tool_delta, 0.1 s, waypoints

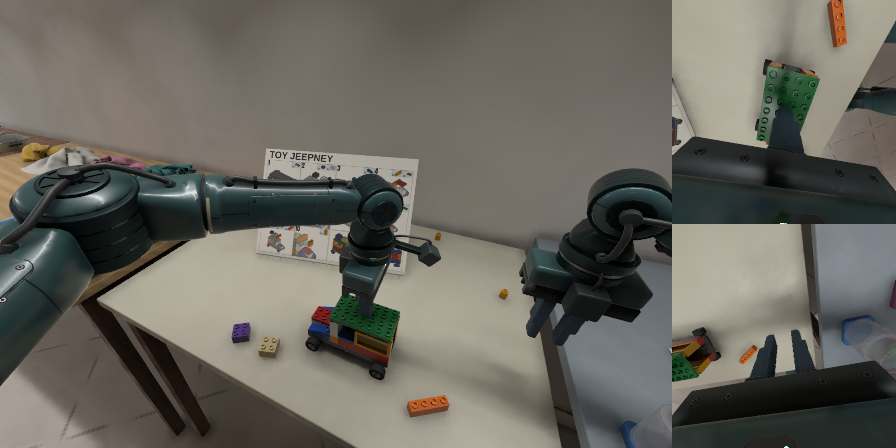R 305 340 250, 0 100 0, 91 0 -41, 21. L 52 375 321, 1 100 0, -41 0 -91, 0. Base. Camera 491, 0 53 85, 100 0 0

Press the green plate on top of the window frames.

R500499500498500500500 L500500502500501499501 B500500500
